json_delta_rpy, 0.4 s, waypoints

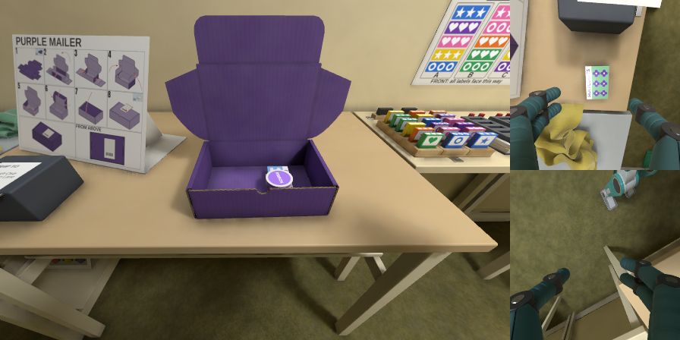R 229 -403 900, -5 3 -100, 51 86 0, 67, tips 0 -43 145, 12 41 147, -12 42 146. L 453 614 886, -1 0 -100, -100 -1 1, 90, tips 0 54 146, 12 -53 146, -12 -54 146. Base. Head 0 38. Camera 194 0 1044, 79 0 -62, 0 -100 0

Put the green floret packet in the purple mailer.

{"right": {"position": {"x": 0.0, "y": 0.0, "z": 2.0}, "grip": 0.33, "thumb": {"thumb_x": 0.0, "thumb_y": 13.7, "thumb_z": 0.0}, "index": {"index_x": 0.0, "index_y": -13.5, "index_z": 0.0}, "middle": {"middle_x": 0.0, "middle_y": -13.5, "middle_z": 0.0}}, "left": {"position": {"x": -5.1, "y": 5.2, "z": -57.7}, "rotation": {"roll": 0.2, "pitch": 0.0, "yaw": 1.6}, "thumb": {"thumb_x": 0.0, "thumb_y": 0.5, "thumb_z": -0.1}, "index": {"index_x": 0.0, "index_y": -0.1, "index_z": 0.1}, "middle": {"middle_x": 0.0, "middle_y": -0.1, "middle_z": 0.0}}, "base": {"forward": 0.1, "left": -0.1, "turn_left": 0.0}}
